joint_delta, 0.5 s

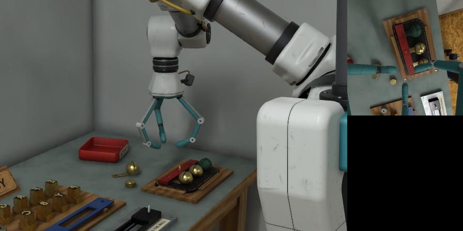R joints 131 -21 126 108 58 63 -29, 549 -360 76, -4 0 -100, -78 62 3, 43, tips 0 -28 167, 25 14 169, -24 14 167. Torso joints 291. Base. Camera -209 690 534, 56 -79 -27, -81 -58 3

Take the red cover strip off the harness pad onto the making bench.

R477499477513523505604499t500500500i498499499m500500500
